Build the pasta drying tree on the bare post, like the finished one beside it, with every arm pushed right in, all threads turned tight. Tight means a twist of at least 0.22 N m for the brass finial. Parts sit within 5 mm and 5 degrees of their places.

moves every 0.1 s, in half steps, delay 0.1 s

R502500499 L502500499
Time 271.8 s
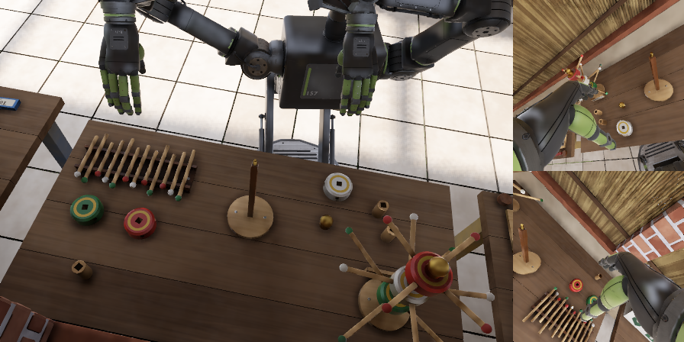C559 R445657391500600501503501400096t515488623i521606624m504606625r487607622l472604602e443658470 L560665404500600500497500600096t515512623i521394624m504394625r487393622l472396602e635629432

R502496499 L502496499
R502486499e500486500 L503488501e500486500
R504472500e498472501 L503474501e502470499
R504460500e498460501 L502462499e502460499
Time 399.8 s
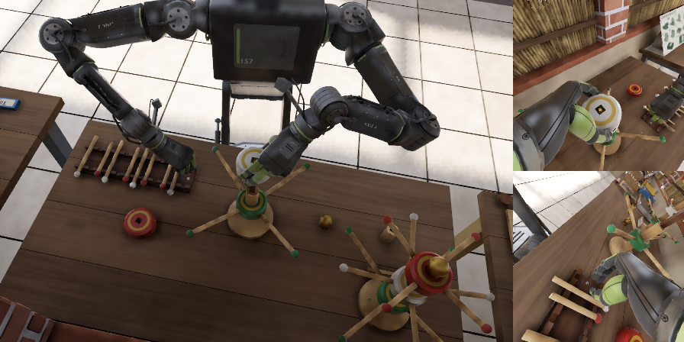C559 R457752403495600501598505482014t515532624i524561625m506561625r490540566l479539560e383675450 L510691370458587525549499587080t514499624i524404625m506403625r490458556l478459551e610685393

L501584502
L502584504500502500500
L502574504
L501558502
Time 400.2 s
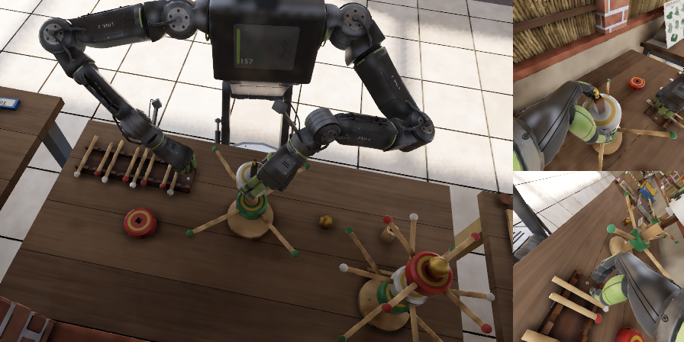C559 R457752403495600501598505482014t515532624i524561625m506561625r490540566l479539560e383675450 L511709370457587525549499587080t514499624i524404625m506403625r490458556l478459551e612695399

L501536502
L501518502
hold
hold
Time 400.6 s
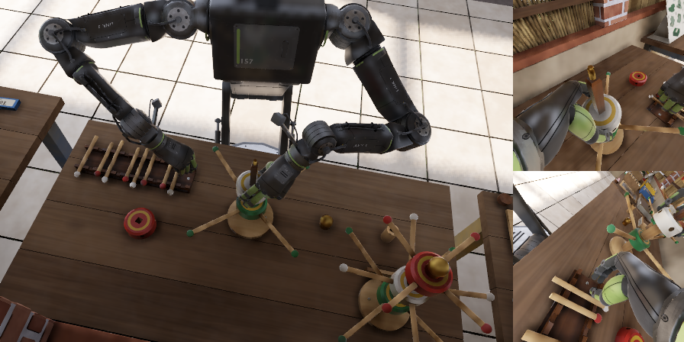C559 R457752403495600501598505482014t515532624i524561625m506561625r490540566l479539560e383675450 L511717369457587525549499587080t514499624i524404625m506403625r490458556l478459551e613699402

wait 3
R495502502 Lt502474499i498514501m500513500
R488506503 Lt500501500i500501500m500501500
R479514503 L501504502t500502500i500498500m500498500
R476520504 Lt500503500i500496500m500496500
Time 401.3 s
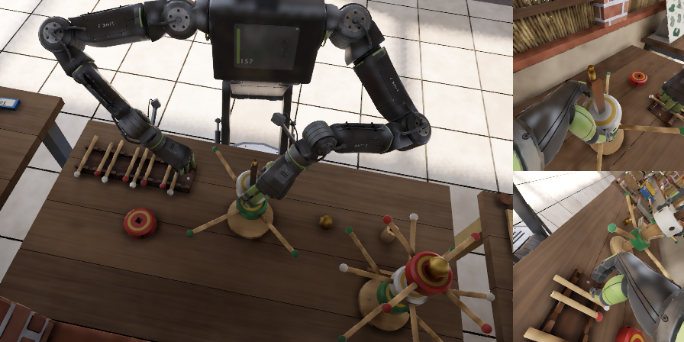C559 R456753403495600501598505482014t515532624i524561625m506561625r490540566l479539560e383675451 L511717369457587525549499587082t515500624i524403625m506403625r490458556l478459551e613699402

R483524506 Lt500511499i500494500m500491500r500501502l500501502
R491526504 L503500501t500512498i500494499m500492500l500501504
R498526501 Lt500507499i500496499m500496500r500501507l500501503
R500526500 L505498498t500501500i499500500m500501500l501502503
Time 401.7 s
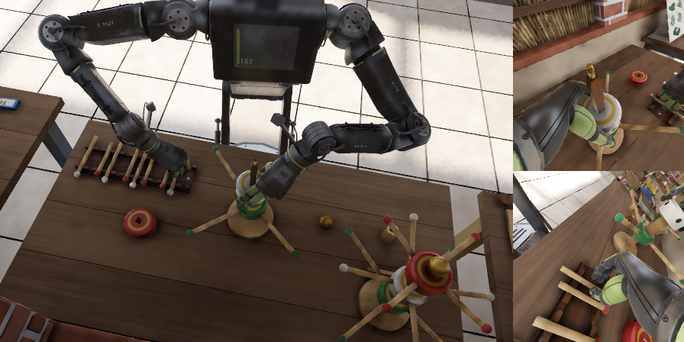C559 R451758404495600501598505482014t515532624i524561625m506561625r490540566l479539560e383674452 L511718370458587525549499587096t515511623i524395625m506394625r490459558l478460553e613699402

R501518502 L513494494t500498501r500501503l501502503
R501510502t500505500i500495500m500495500 L525488488i500499500r500500502
L540480482r500500502
R502502499t500505500i500495500m500495500 L553474476502498504500l500500501
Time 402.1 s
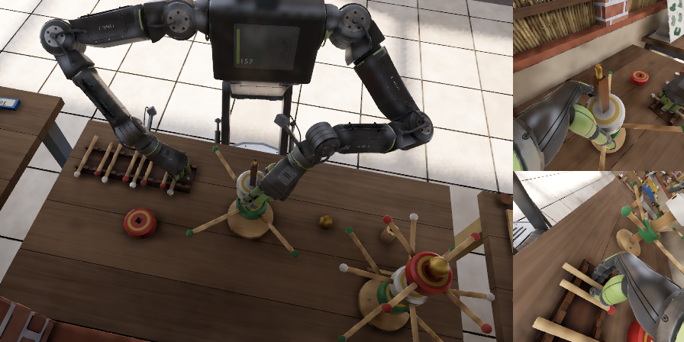C559 R451762404495600501598505482012t515533624i524561625m506560625r490540566l479539560e383677451 L513716368458587525549499587096t515511623i523396625m506395625r491460563l479462557e615698403

Rt500503499i499499499m500499499 L563464478501496513500r500500502l500500501
Rt501508497i499497499m500497498r500500498l500500498 L567456483502496523500
Rt501513495i498495498m500495497r500500497l501500497 L575446492501494537500l500499501
L584440501502492548500
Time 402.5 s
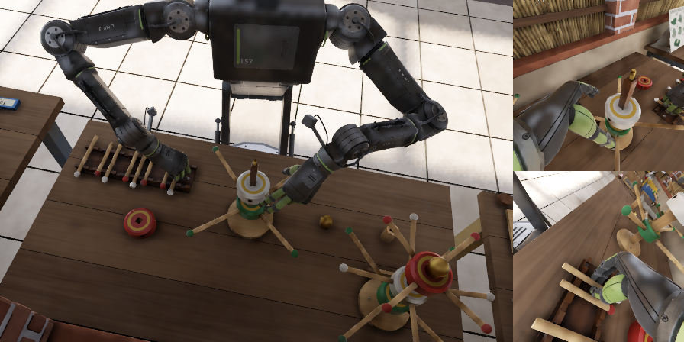C559 R451762404495600501598505482009t515535624i524559625m506558625r490540566l479539559e383677451 L526708363449582525547503588096t515511624i524395625m506395625r491460566l479462558e625694410

Rt501512496i499493498m499493497r500500497l501501497 L593440506500490548500l500499501
Rr500500497 L597446506498488545500
Rl500500498 L595458510497490537500
Rr500500497l500500498 L588470510495492527500
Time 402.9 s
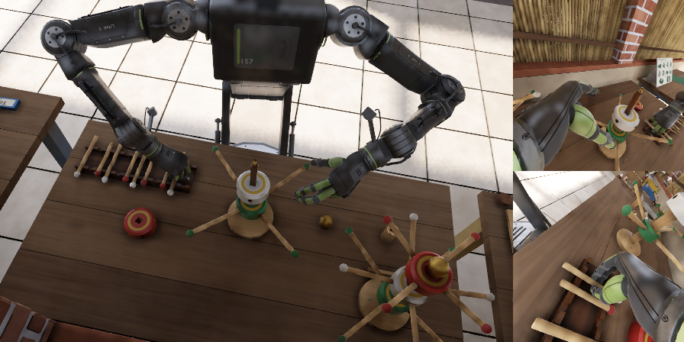C559 R452762404495600501598505482007t515536624i524558626m506558625r490540562l479540555e383677451 L545695363423560520537517591096t515511624i524395625m506395625r491460566l478461559e640690431

L581482514494494516500
Rr500501497l500501498 L573492515495494509500e523458560
L562498516495496504500
L553502515496496500500e513466543
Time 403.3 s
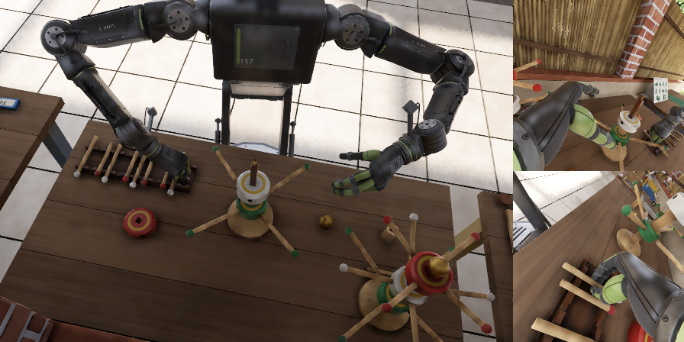C559 R452762404495600501598505482007t515536624i524558626m506558625r490540559l479540553e383677451 L563689365414550512529526592096t515511624i524395625m506395625r491460566l478461560e647682447

Rr500501498l500501498 L545506517497496497500e507484539
L541508519496498495500e500510539
L545512521492496493500e492536541
Rr499502499 L554518526491494491500e486552552
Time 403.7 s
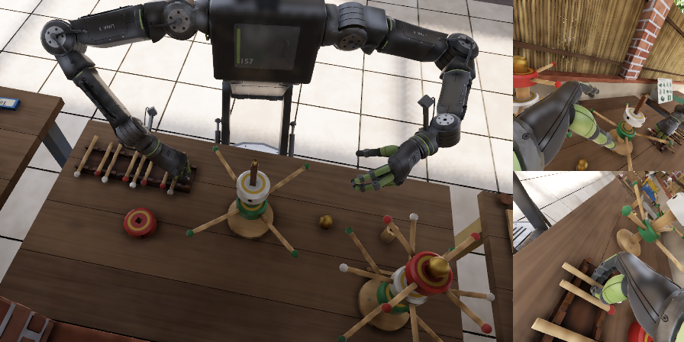C559 R452762404495600501598505482007t515536624i524558626m506558625r490541556l478541551e383677451 L573690368415552508526529592096t515511624i524395625m506395625r491460566l478461560e648679456

L563522537490494487500
L572528546488492483500
L571534555487490482500
L565534556485490482500
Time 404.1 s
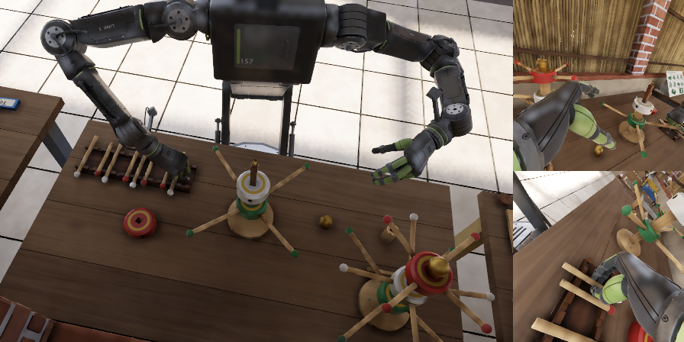C559 R452762404495600501598505482007t515536624i524558626m506558625r490543556l478541551e383677451 L588695375420560498524534591096t515511624i524395625m506395625r491460566l478461560e644691470

L549528544490494487500
L528518527494498492500
L511508510
L503502503499500498500
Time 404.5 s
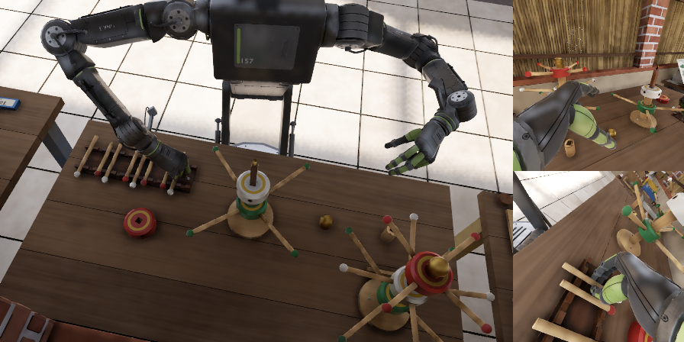C559 R452762404495600501598505482007t515536624i524558626m506558625r490543556l478541551e383677451 L599702384427567489522539589096t515511624i524395625m506395625r491460566l478461560e637700482

L500500500
hold
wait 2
L499500498
L498500496
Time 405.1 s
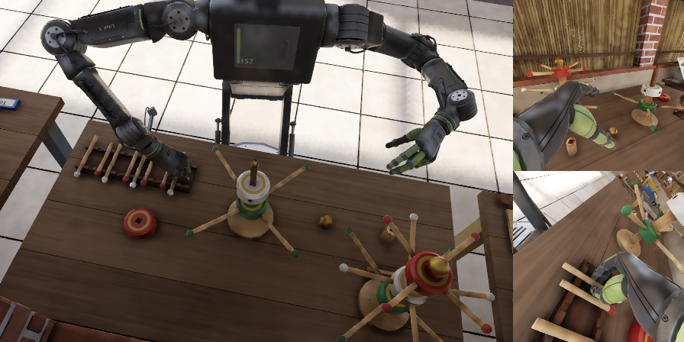C559 R452762404495600501598505482007t515536624i524558626m506558625r490543556l478541551e383677451 L599702385427568488522539589096t515511624i524395625m506395625r491460566l478461560e637700483

hold
hold
hold
R499496498
R499486498
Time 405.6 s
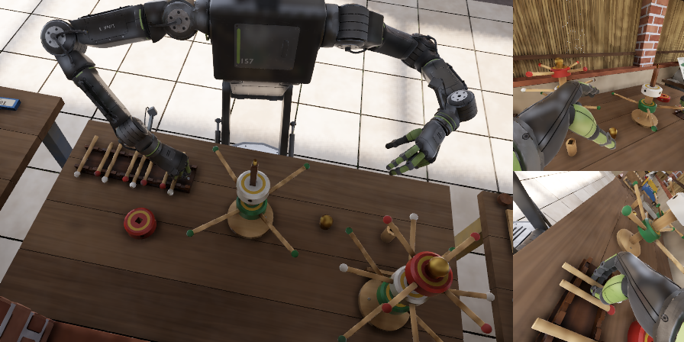C559 R452762404495600501598505482007t515536624i524558626m506558625r490543556l478541551e383677451 L599702384427568488523539589096t515511624i524395625m506395625r491460566l478461560e637700482

R500470500
R504452500501496502500
R518436496503488501500
R532424492507480501500
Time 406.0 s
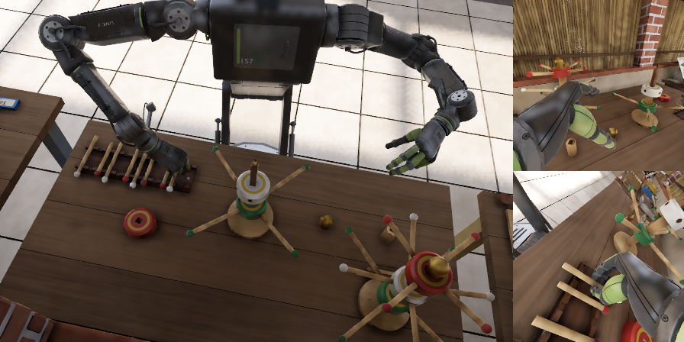C559 R452755404494600501598506483007t515536624i524558626m506558625r490543556l478541551e383674452 L599702384427568488523539589096t515511624i524395625m506395625r491460566l478461560e637700482

R548416489510470502500e514522448
R560408486509462505500
R567406487507460506500
R570406490507460506500
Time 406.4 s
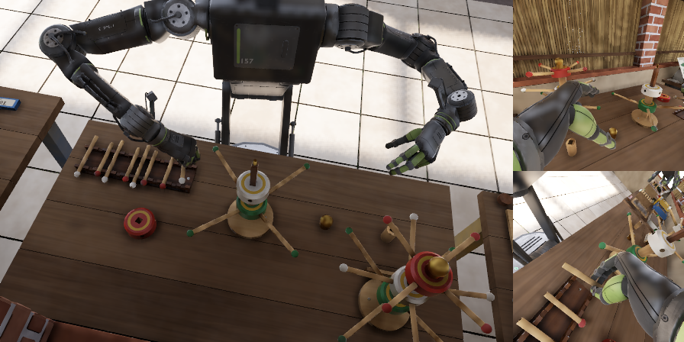C559 R462737401492600505600508505007t515536624i524558626m506558625r490543556l478541551e385678442 L599702384427568488523539589096t515511624i524395625m506395625r491460566l478461560e637700482

R571410492505462506500
R573412491501462506500
R571418492499462507500
R574424493498464505500e585476393
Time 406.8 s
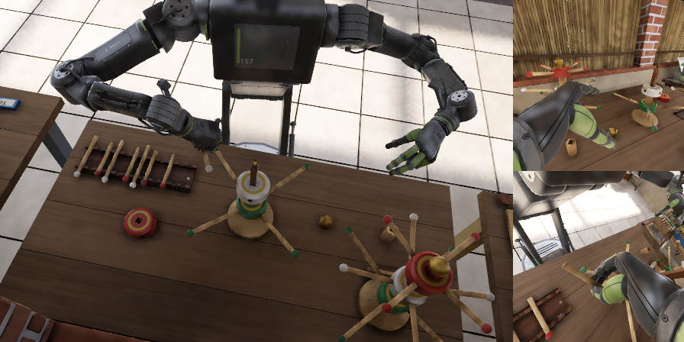C559 R477716399486599504593511534007t515536624i524558626m506558625r490543556l478541551e398683417 L599702384427568488523539589096t515511624i524395625m506395625r491460566l478461560e637700482

R575434492495466502500
R573442491492466501500
R573450487492466501500
R576458483489468501500
